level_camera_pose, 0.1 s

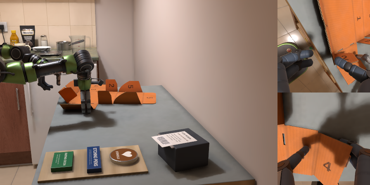R -242 426 1279, 0 100 3, 21 3 -98, 71, tips 0 -44 146, 12 44 146, -12 44 146. L -419 373 1430, 47 88 5, 82 -41 -40, 44, tips 0 31 129, 12 -30 131, -12 -30 131. Base. Camera 444, 0 27 96, 100 0 0
R440607570500600503521503402071t500500500i500500500m500500500 L395593607547588505582459460044t500500500i500500500m500500500 B500500500

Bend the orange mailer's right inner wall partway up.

R439605568500600500521500402082t500492501i500503501m500505501 L396593608546588505582459460045i500499500
